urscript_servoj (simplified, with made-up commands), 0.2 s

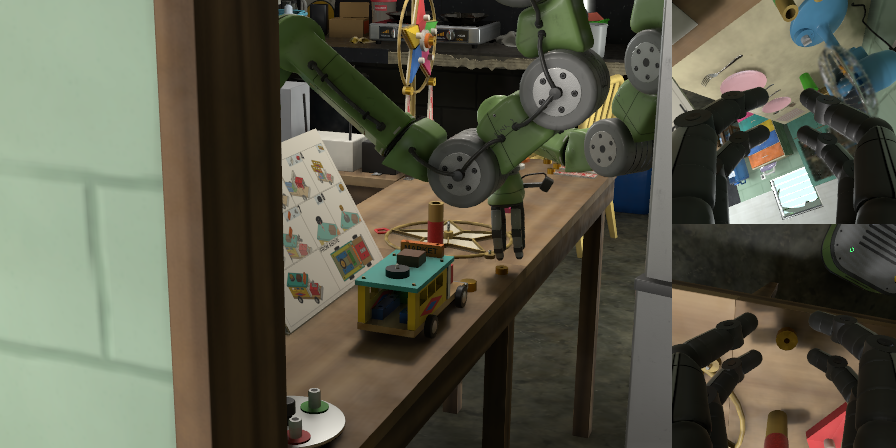R joints 18 -13 30 79 40 -126 -91, 392 -320 51, -10 -5 -99, -45 89 0, 41, tips 19 -29 146, 18 28 147, -18 29 147, -18 -29 147. L joints 16 -19 54 93 149 99 27, 574 339 323, 68 20 -71, 13 91 38, 25, tips 18 20 147, 18 -21 147, -18 -20 146, -18 20 147. Torso joints 832. Base. Camera -640 1465 677, 61 -74 -27, -77 -63 -1
right: servoj([0.3173, -0.2244, 0.5239, 1.3803, 0.6958, -2.1946, -1.5902])
right: rq_move(172)
right: set_thumb([0.019, -0.029, 0.146])
right: set_index([0.018, 0.028, 0.147])
right: set_middle([-0.018, 0.029, 0.147])
right: set_ring([-0.018, -0.029, 0.147])
left: servoj([0.2787, -0.3309, 0.9402, 1.6222, 2.6066, 1.7355, 0.4710])
left: rq_move(204)
left: set_thumb([0.018, 0.020, 0.147])
left: set_index([0.018, -0.021, 0.147])
left: set_middle([-0.018, -0.020, 0.146])
left: set_ring([-0.018, 0.020, 0.147])
set_torso([0.832])
set_base([0.000, 0.000, 0.0000])

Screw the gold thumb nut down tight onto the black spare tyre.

right: servoj([0.3143, -0.2217, 0.5213, 1.3773, 0.6933, -2.1900, -1.5899])
right: rq_move(173)
right: set_index([0.018, 0.028, 0.146])
left: set_thumb([0.018, 0.021, 0.146])
set_base([0.000, 0.000, -0.0001])
